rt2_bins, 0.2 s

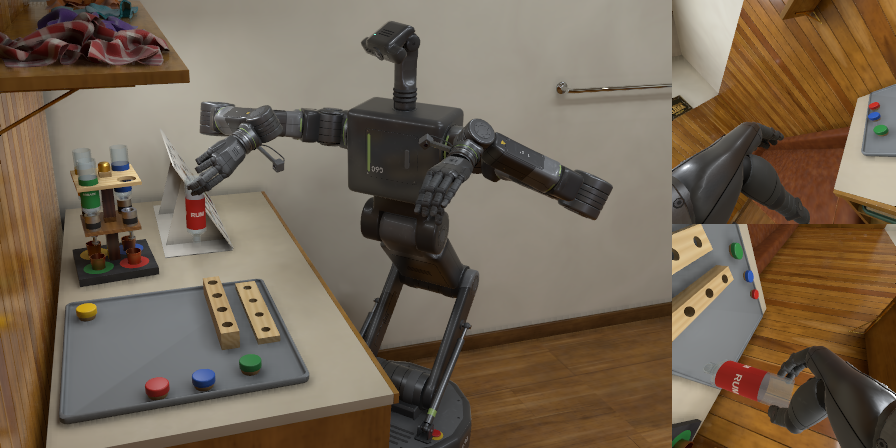R 571 -269 1118, 43 -71 -55, 86 52 0, 39, tips 15 19 124, 24 73 125, 6 73 125, -10 43 56, -22 42 51. L 498 289 1135, 49 0 -87, -87 0 -49, 96, tips 15 12 123, 21 -106 124, 4 -106 125, -13 -107 122, -28 -104 102. Base. Camera 1766 796 1665, -80 -46 -38, -50 86 1

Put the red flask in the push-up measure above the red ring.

0 126 100 152 129 128 108 191 128 128 128 128 128 128 128 128 128 128 128 128 128 128 128 128 128 128 128 128 128 0 128 128 128 128 128 128 128 128 128 128 128 128 128 128 128 128 128 128
